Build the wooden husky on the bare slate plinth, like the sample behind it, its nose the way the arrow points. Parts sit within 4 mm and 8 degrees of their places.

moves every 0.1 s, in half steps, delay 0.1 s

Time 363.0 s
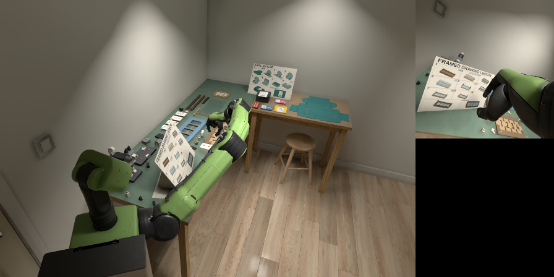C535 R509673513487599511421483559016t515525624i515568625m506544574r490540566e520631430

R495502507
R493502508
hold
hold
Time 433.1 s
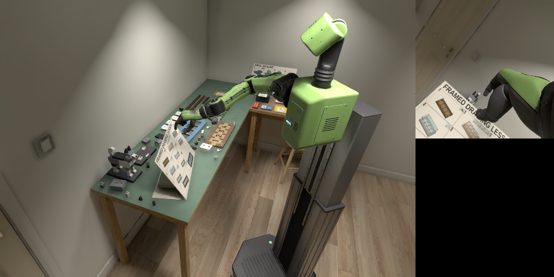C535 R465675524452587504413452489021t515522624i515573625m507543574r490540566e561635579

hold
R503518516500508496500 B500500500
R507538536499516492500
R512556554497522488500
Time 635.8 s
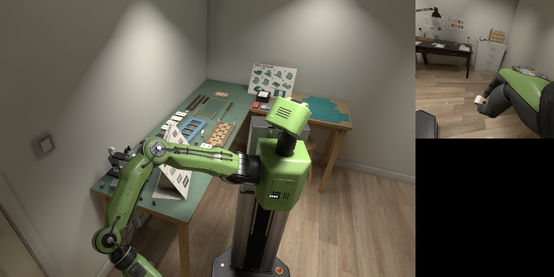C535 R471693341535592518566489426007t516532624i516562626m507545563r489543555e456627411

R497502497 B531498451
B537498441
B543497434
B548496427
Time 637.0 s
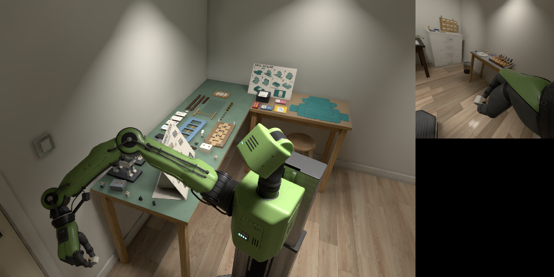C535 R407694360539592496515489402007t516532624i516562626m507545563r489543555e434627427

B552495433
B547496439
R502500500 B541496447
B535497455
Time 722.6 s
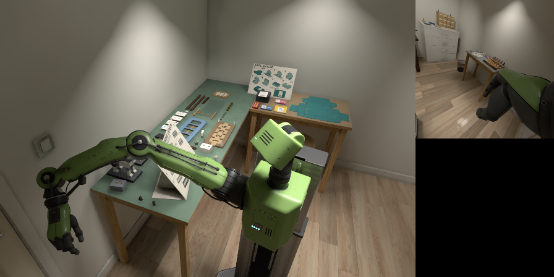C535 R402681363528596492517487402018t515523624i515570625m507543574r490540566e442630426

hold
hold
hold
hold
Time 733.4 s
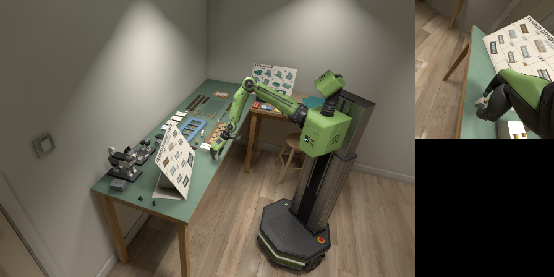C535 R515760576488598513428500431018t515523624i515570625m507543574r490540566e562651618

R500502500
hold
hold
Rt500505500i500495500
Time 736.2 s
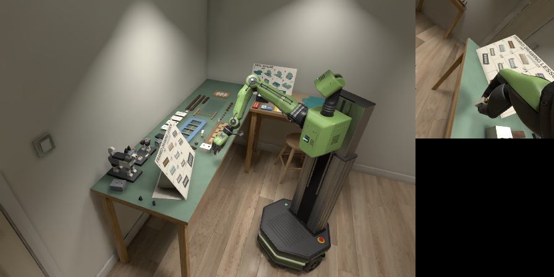C535 R515751576474597502433484427004t515533624i516559626m507544563r490542556e572655635

R492476481499480494500
R492466475498472492500
R497458476496468491500
R500452480496466491500
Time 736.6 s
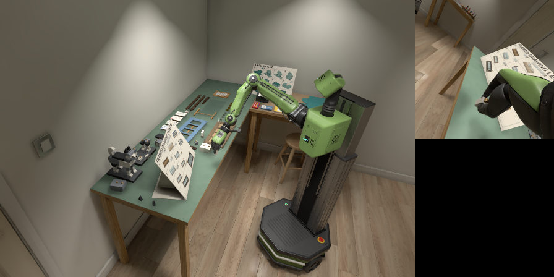C535 R514744571480598496448486416004t516533624i516559626m507545563r490542556e572651633

R502450483498468490500
R505446485498468490500
R508442488498468490500
R511440494500466490500
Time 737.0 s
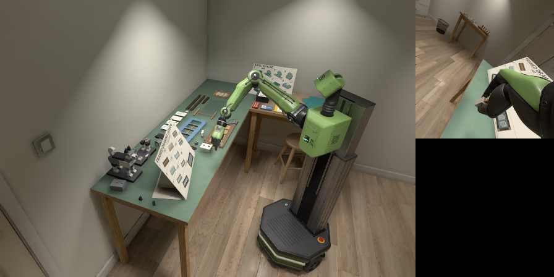C535 R515734568487599491466487407004t516533624i516559626m507545563r490542556e572646631

R514446497500472492500
R512460497501480494500
R508476500499488496500
hold
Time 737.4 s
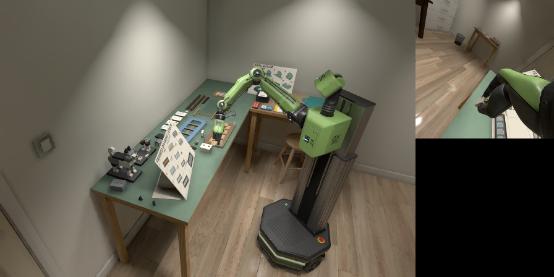C535 R517724567494599490483489402004t516533624i516559626m507545563r490542556e573641628

hold
hold
hold
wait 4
B502500497
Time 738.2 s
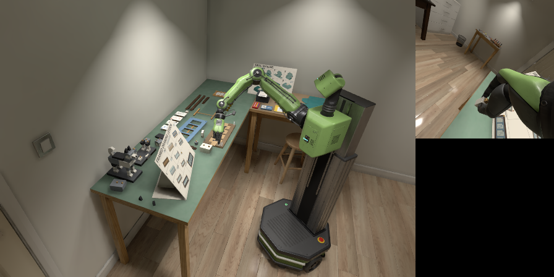C535 R517724567495599489484489402004t516533624i516559626m507545563r490542556e574641628

B509500489
B520500476
B531499459
R496504499 B541497441
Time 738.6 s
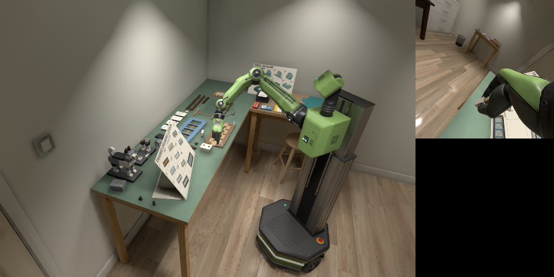C535 R515723567494599489483488402004t516533624i516559626m507545563r490542556e571641627

R497502503 B549496429
B556494423
B562493419
R498502501 B566493417
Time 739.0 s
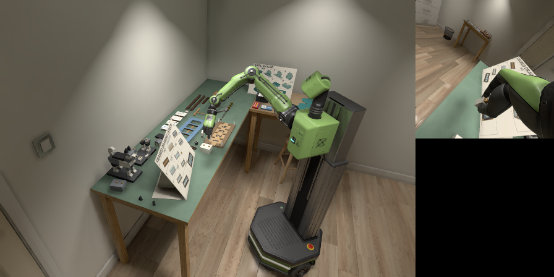C535 R501723584493599490467489406004t516533624i516559626m507545563r490542556e566641634

B570492417
B570492417
B570492420
B567493426
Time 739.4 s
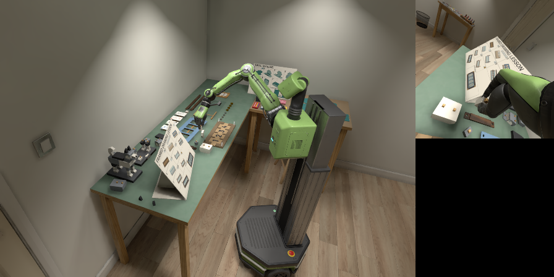C535 R484724616491599493443489419004t516533624i516559626m507545563r490542556e561641649

B562493433
B556494440
B548495450
R503498497 B540496461
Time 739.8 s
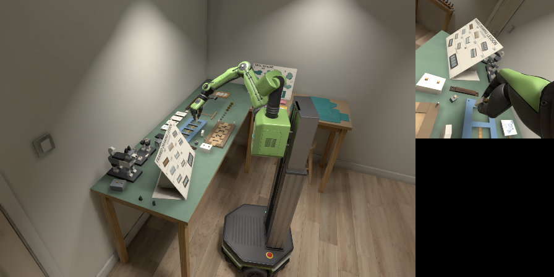C535 R478724644489599495427488432004t516533624i516559626m507545563r490542556e559641658

B530496471
B520497483
R502496497 B509497496
B504497507
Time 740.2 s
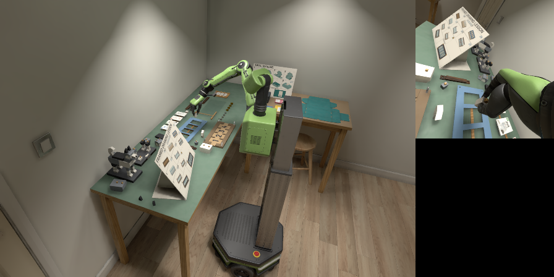C535 R476724655489599495422489439004t516533624i516559626m507545563r490542556e559641662

B505497516
B510498528
B516498544
R496504499501498498500 B521499559
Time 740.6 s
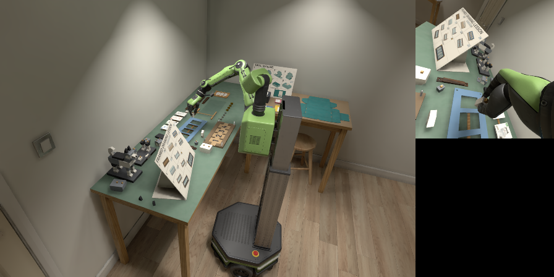C535 R470723651489599495424488436004t516533624i516559626m507545563r490542556e552641662

R497502497 B525499572
R498500496 B528500583
B530501591
B531501596
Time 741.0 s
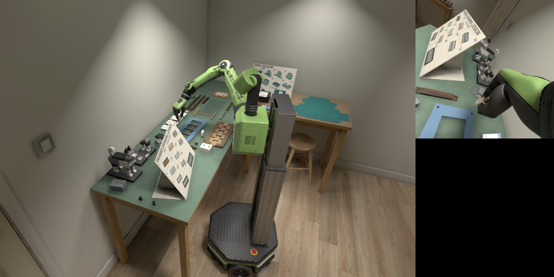C535 R444724635490599494435489424004t516533624i516559626m507545563r490542556e524641657

R497500497 B530502594
B530502592
B529502587
B527502579
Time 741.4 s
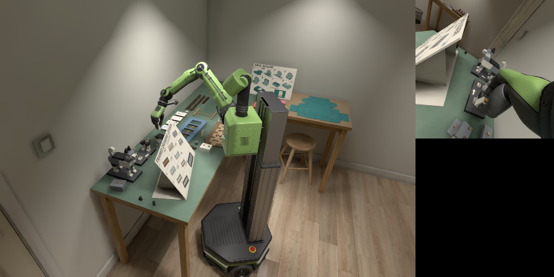C535 R414724603492599492455489411004t516533624i516559626m507545563r490542556e486640643

Rt503511497i501489496r499501500 B523502571
B519502558
B514501542
B509501526
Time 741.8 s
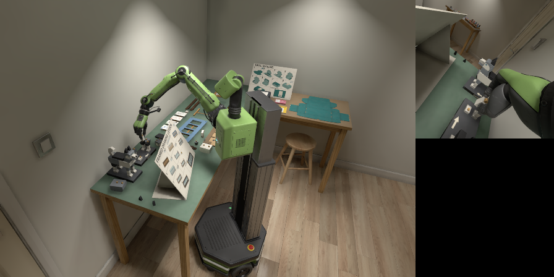C535 R396724573494599491472489405004t517532624i516558625m507545563r489543556e459640626

R501498504
R501498504498502501500
R501500504t500511497
hold
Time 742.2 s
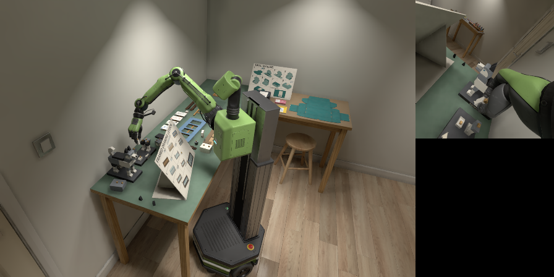C535 R392724565494599490477489403004t518532624i516558625m507545563r489543556e453641621

hold
hold
hold
hold
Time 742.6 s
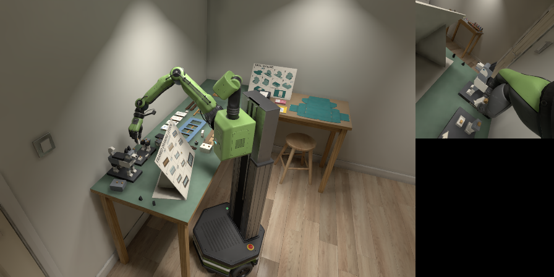C535 R392724565494599490476489404004t517532624i516558625m507545563r489543556e453641622

R500506500
R500520500e500518500
R500534500e500534500
R499538498e502542499
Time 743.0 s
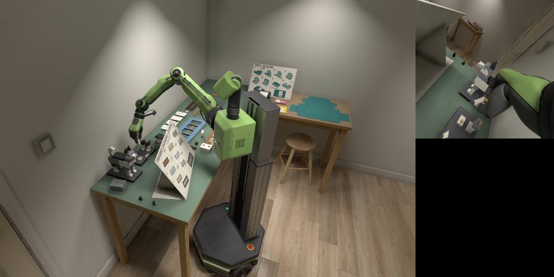C535 R393725566494599490476489404004t517532624i516558625m507545563r489543556e453642622

R499530498t499511497e502532499
Re500516500
hold
hold
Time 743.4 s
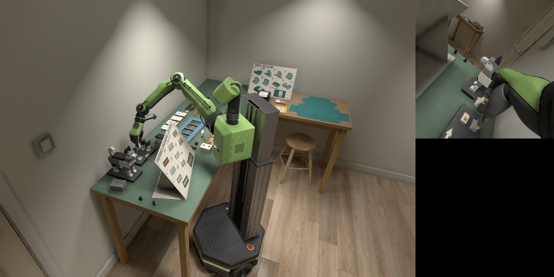C535 R392732565494599490476489404004t516532624i516558625m507545563r489543556e454649622

hold
R500502500
R500502500
R497504503502500499500
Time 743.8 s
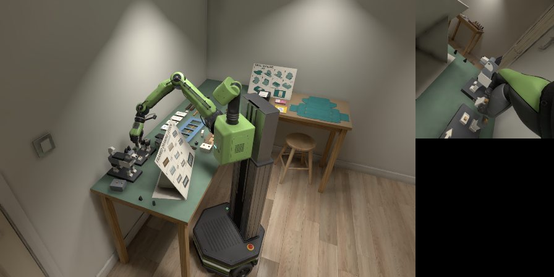C535 R393732566494599490476489404004t515532624i516558625m507545563r489543556e453649622

R494508506504500499500
R494506506
hold
hold
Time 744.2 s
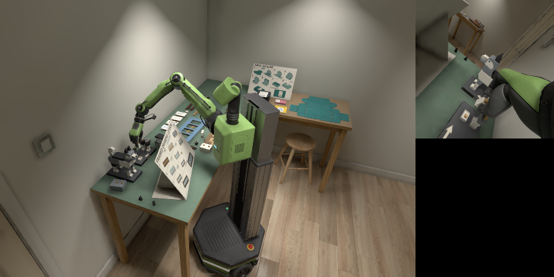C535 R392733567494599492476490404004t515532624i516558625m507545563r489543556e453649621

hold
hold
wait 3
R499504502506490505500
R497508505509482508500
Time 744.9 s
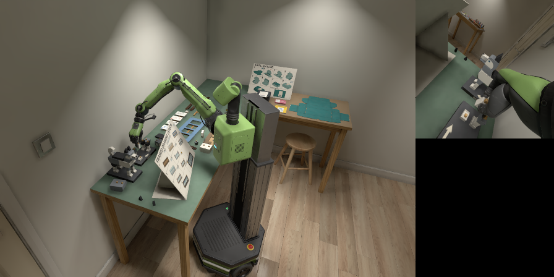C535 R392733567494599492476490404004t515532624i516558625m507545563r489543556e453649621

R499520502507490508500
R500534500504502507500
R502544499504508505500
R504546499504512507500
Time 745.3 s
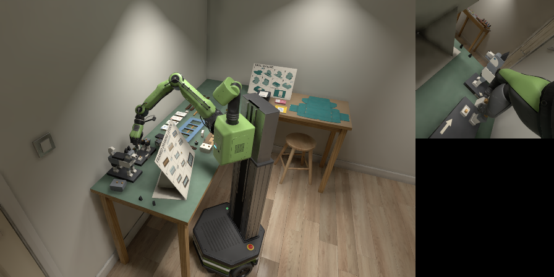C535 R391737567489599496482494402004t515532624i516558625m507545563r489543556e451650620

R503548497504514507500
R503546497504516507500
R501528498504510505500
hold
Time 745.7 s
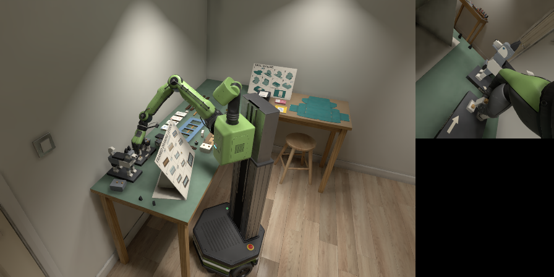C535 R392747567484599500473496404004t515532624i516558625m507545563r489543556e450653620

hold
R502504499501502502500
R502508499501504502500
R502508499
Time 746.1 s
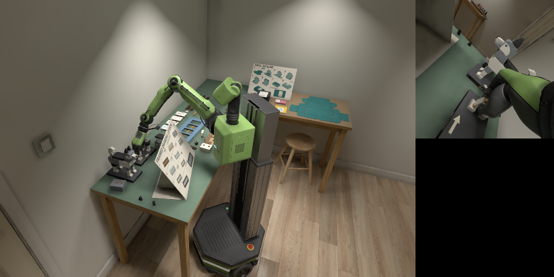C535 R392748567483598502471496404004t515532624i516558625m507545563r489543556e449653620

R500504500
R500504500502502501500
R499504498
R501506498502504501500
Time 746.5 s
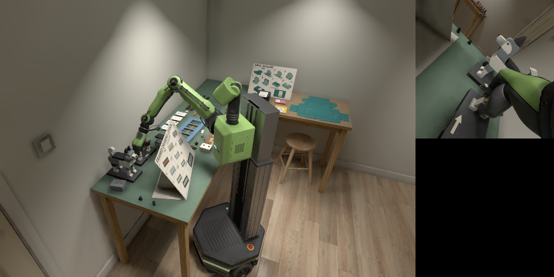C535 R392750567482598503469497405004t515532624i516558625m507545563r489543556e449654620

R501506498
R502504499
R500502500500502500500
hold
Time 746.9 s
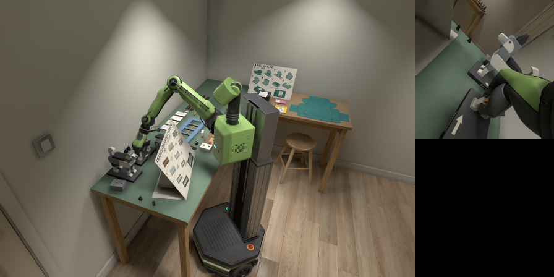C535 R392751567482598504468498405004t515532624i516558625m507545563r489543556e449654619

hold
R500502500501502498500
R498504499503504495500
R499506498503504497500
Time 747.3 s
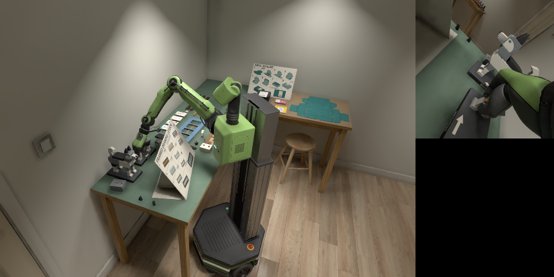C535 R392751567482598504466498406004t515532624i516558625m507545563r489543556e448654619

R499506498
hold
R500500500500502500500
hold
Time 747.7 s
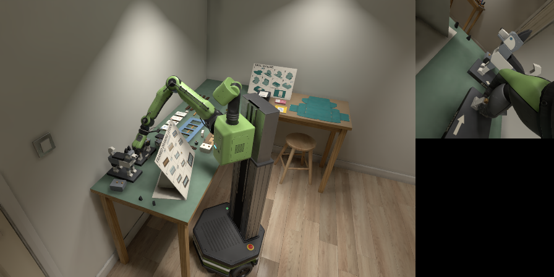C535 R392752567484598506464500407004t515532624i516558625m507545563r489543556e447653617

hold
Rt501508498i501492498
Rt500503499i500497499
Rt500499500i500501500
Rt500498500i500502500
Rt500497500i500503500
Rt500496500i499504500
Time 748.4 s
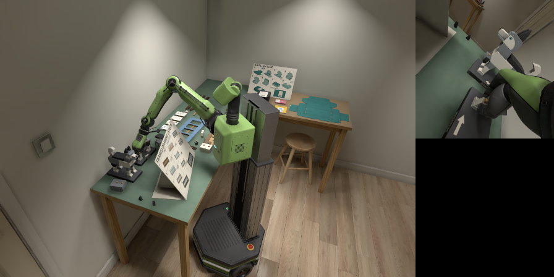C535 R392752567484598506464500407007t515531624i516560626m507545563r489543556e447653617

Rt500494500i499507500m500498503r500498504
Rt500497500m500497505r501497506
Rt500498500i500504500m500499507r501497507
Rr500499506
